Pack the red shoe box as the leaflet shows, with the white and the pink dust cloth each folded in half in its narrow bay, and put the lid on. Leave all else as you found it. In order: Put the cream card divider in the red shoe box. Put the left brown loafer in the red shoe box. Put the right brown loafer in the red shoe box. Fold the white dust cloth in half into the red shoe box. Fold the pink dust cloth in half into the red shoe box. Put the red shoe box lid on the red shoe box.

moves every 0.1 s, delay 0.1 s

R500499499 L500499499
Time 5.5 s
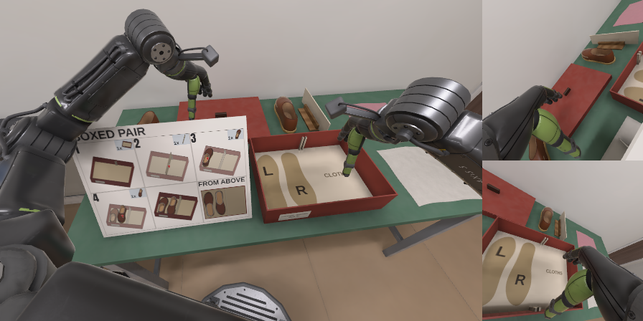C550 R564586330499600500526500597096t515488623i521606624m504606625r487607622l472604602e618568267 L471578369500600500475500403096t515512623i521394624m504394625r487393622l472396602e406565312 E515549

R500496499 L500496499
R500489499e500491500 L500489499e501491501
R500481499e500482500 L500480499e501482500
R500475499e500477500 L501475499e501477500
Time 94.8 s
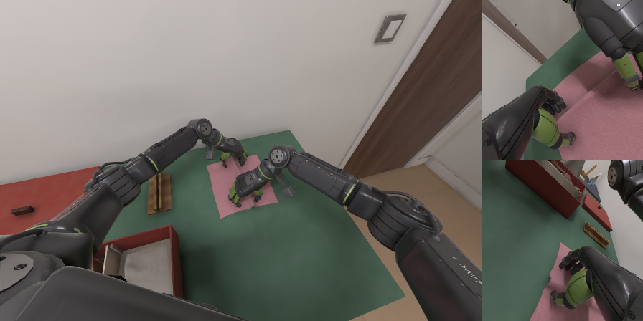C550 R506650332499600501403500475039t515521624i521571624m504578624r488575621l473577609e579590286 L493650374501600501403501475041t515484624i521429625m504427625r487426622l473425609e427596309 E514549

Rt503522489i500483495m500485497r500490500l500490500 Lt503476488i500516495m501513497r500510500l500510500
Rt501509497i500486497m500489499r500489500l500489500 Lt501491497i500512497m500509499r500510500l500510500
Rt500503500i500488497m500494500r500490500l500491500 Lt500498501i499510499r500509500l500509500
Rt500499502i500490498m500498501r500492500l500493500 Lt499503503i499507499m500502501r500506500l500506500
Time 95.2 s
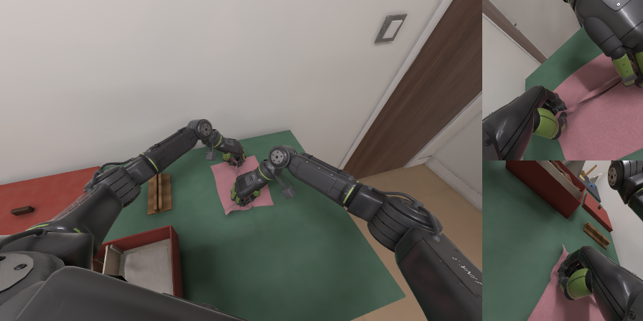C550 R506651331499600501403499475000t517549616i520559623m504561622r487566621l472568609e579590286 L493651374501600501403501475000t517451616i521440623m505440622r487435622l473433609e427596308 E514549

Rt499494504i500493499m500499502r500494500l500494500 Lt499506504i499505500m500501502r500506500l500505500
Rt499496503i500493499m500499501r500495500l500495500 L500499499t500502502i500507498m500502501r500505500l500505500
R502499499t499498502i500492498m500498501l500496500 Lt500500501
Rt500501501m500497500r500497500l500497500 L500499499t500497499i500507498m500503499r500503500l500503500
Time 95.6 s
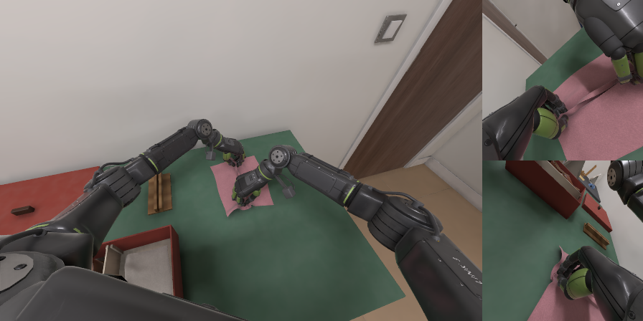C550 R505650332499600501403499475000t517546619i521557624m504560624r487558622l472560609e579590286 L493651374501600501403501475000t516457620i520443624m505442624r487443622l473441609e427596309 E514549

R501500499i500493498 Lt500496499m500503500
Rt501503500i499493498r500497500l500498500 Ll500502500
Rt501504499i499492498m500497499l500498500 Lt501495499r500501499
Rr500498500 Lt501494498i500507498m500503499r500502499l500502500
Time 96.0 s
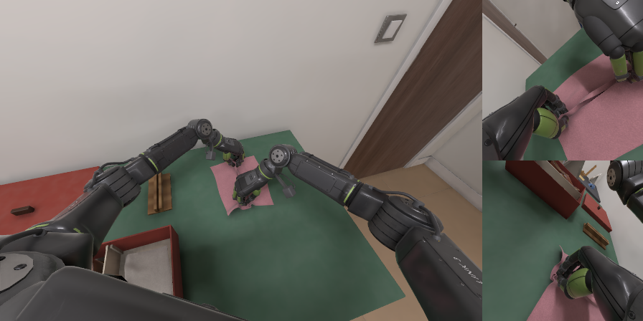C550 R506650332499600501403499475000t515544620i521554624m504558624r487555622l472556609e579590286 L493650374501600501403501475000t516457621i521444624m504444624r487446622l473444609e427596308 E514549

Rt502506498i500493498m500497500r500498500l500498500
Rr500498500 Li499508498
Ri500493498r500498500l501498500 Ll500501500
Rt502507497i499493497m500497499r500498500 Lt500494498m500503500r500501500
Rt502507498i499493498r500498500l500498500 L500499499t501493498l500501500
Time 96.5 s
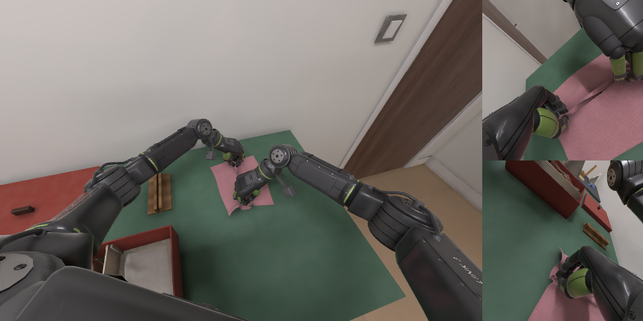C550 R506650332499600501403499475000t515545621i521551624m504555624r487552622l472553609e579590286 L493650374501600501403501475000t516457621i521444625m504446624r487448621l473446610e427596309 E514549

R501497499 L500497499i500509497
R501494499l500499500 L500493499t501492497m500503499r500501500l500501500
R501486499t503507498i500492497m500498500r500498500l500499500 L501486499i500510497r500502500l500502500
R500479498m500498500 L501479499t501491497m500503499
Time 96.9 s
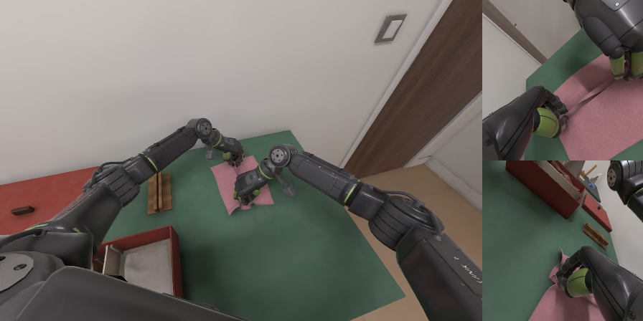C550 R506649331499600501403500475000t514545621i520552625m504554624r487550622l472552609e579590286 L493649374501600501403501475000t516457622i521444625m504447625r487449621l473447610e427595308 E514549

R500477498t503508497i500491496l500499500 L501477498m500503499
R500480498m501497499r500499500l500499500 L500479498m500503499
R501487499t503508497i499491497 L500487499i499510496r500501500l500501500
L501495499t500490496
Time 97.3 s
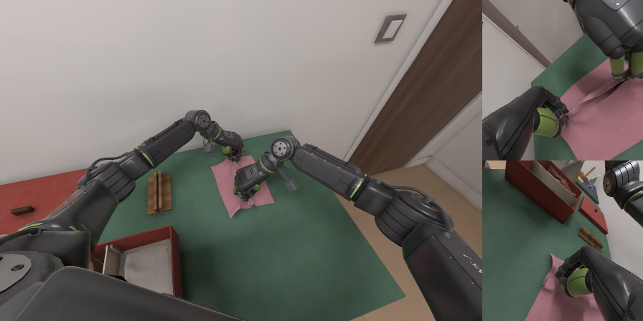C550 R506641331499600501403500475000t514545621i522551625m504553624r487549622l472551609e582587287 L493641374501600501403501475000t516457622i521444626m504448624r487450621l473448610e424593309 E514549

Rm500498499r500503500l500502500 Lm500503498
Ri498491496
Rt503509497
Rt502501500i499496498m500499500 Lm501503499
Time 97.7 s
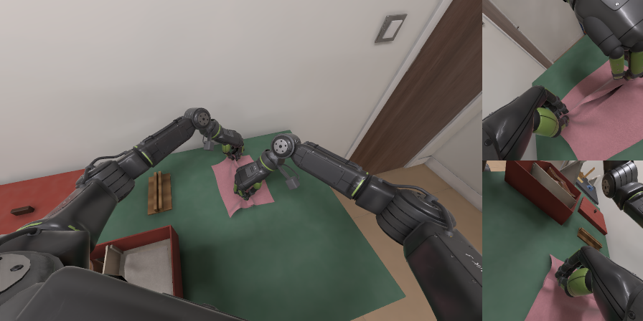C550 R506640331499600501403499475000t514545621i521551625m504553624r487551622l472552609e582586287 L493640374501600501403501475000t516457622i521444625m504448624r487451621l473449610e424592309 E514549

Rt501498500i500498499m500501500r500501500l500502500
Rt501490501i501506501m500507501r500508500l500508501
Rt501481502i501516502m500510500r500518501l500517501
Rt501478502i501519501m500515501r500519500l500519500
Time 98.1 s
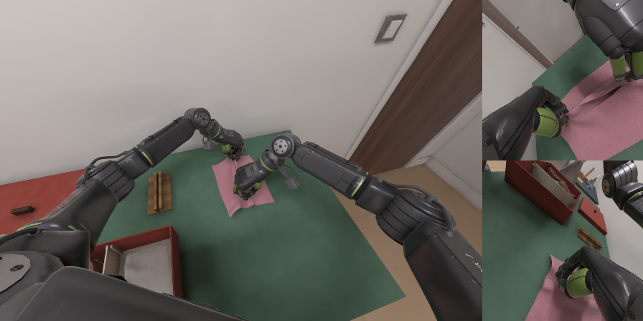C550 R506640331499600501403499475000t514540622i522554626m504556625r487555622l472557610e582586287 L493640374501600501403501475000t516457622i521444625m505448624r487451621l473449610e424592310 E514549

Ri500516499m500514500l501510499 L501498499
Ri499508499m500510501r500506499l501507499
Rt500498500
hold
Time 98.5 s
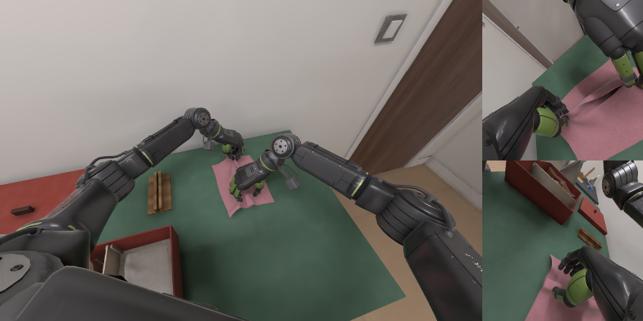C550 R506640331499600501403499475036t515521624i521573626m504572625r487572622l473573609e582586287 L493640374501600501403501475000t516457622i521444625m505448624r487451621l473449610e424592310 E514549

R501503500
R502512501
R502520502
R502522503
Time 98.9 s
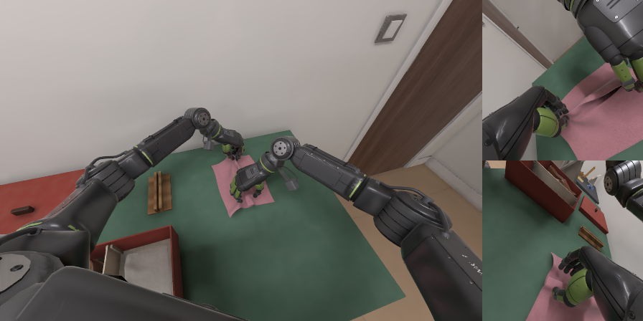C550 R506644332499600500403499475037t515521624i521573626m504572626r487572622l473574609e581587287 L493640374501600501403501475000t516457622i521444625m505448624r487451621l473449610e424592310 E514549

R502520502499500500500
R502514501e494502501
R501508499e497500501
hold
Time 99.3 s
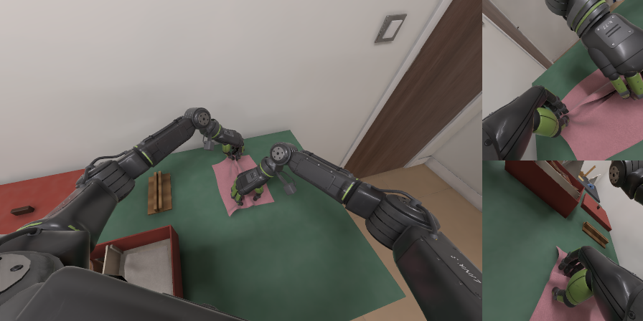C550 R506650333499600499403499475037t515520624i521572626m504572625r487572622l473574609e578590287 L493640374501600501403501475000t516457622i521444625m505448624r487451621l473449610e424592310 E514549

Rt500501501
hold
Rt500502501
Rt500491500i499510499m499512499r500510500l500510500
R501503499t500481500i499521499m499522499r500515500l500517499
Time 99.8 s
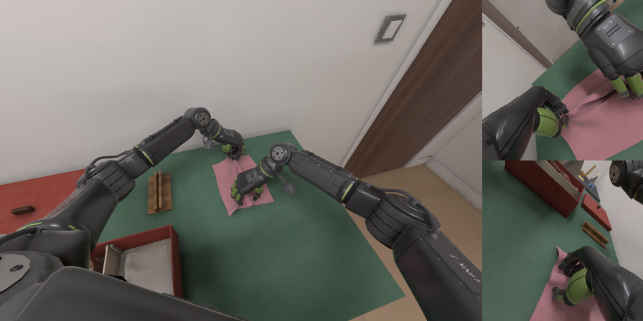C549 R506650334499600500403499475036t515521625i521572626m504572625r487572622l473574609e578589287 L493640374501600501403501475000t516457622i521444625m505448624r487451621l473449610e425592310 E514549

R501502499500500501500t500477499i499523498m499523498r500515500
R503501499t500476499i500518498m500511500r500509500
Rt500479498i500502500m501500501
Rt500484498i501495501m501495501
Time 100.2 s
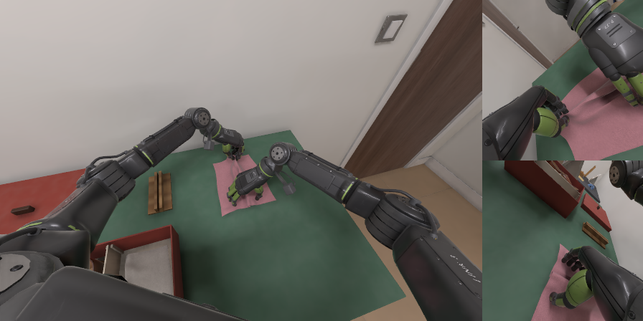C550 R506650333499600500403499475073t515507625i520595624m503595624r487588622l473591608e578590287 L493640374501600501403501475000t516457622i521444625m505448624r487451621l473449610e425592310 E514549

Rt500503501i500491502m500498501r500497500l500497501
Rt501527500i500486501m500494500
Rt502546496i500480500m500489500
Rt504554489i500477498m500486499 L500499499
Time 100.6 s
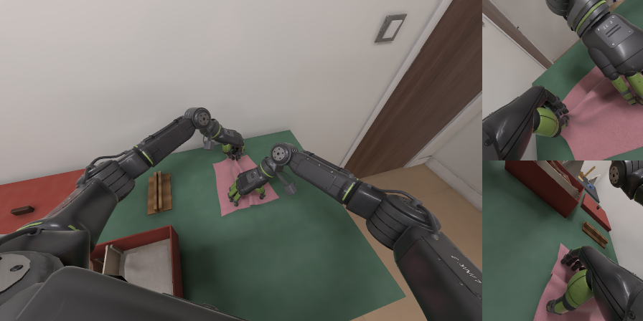C550 R507650333499600500403499475068t515504624i521584626m504591625r487587622l473589609e578589287 L493640374501600501403501475000t516457622i521444625m505448624r487451621l473449610e424592310 E514549

Ri500481496m500486498r500493500l500493500
Rt502519493i500484496m500485498r500485500l500485500
Rt499499502i500490498m500487499r500483500l500483500
Rt498491505i500495500m500493500r500487500l500488499
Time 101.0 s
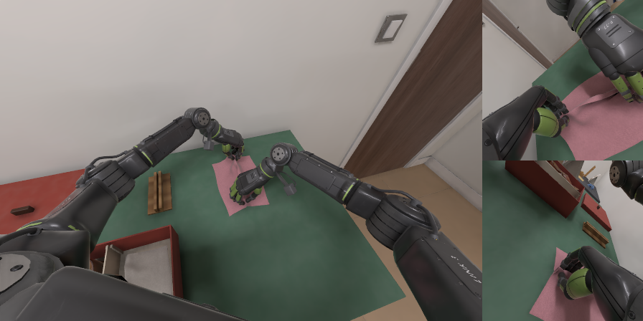C550 R507651333499600499403498475006t518550615i521565623m504576624r487580622l473581610e578590286 L493640374501600501403501475000t516457622i521444625m505448624r487451621l473449610e425592310 E514549

Rt498491505m500496501r500491500l500492500
Rt499491504i500498500m500499501r500494500l500495500
Rl500496500
Rt499494502i500501501r500497500l500497500
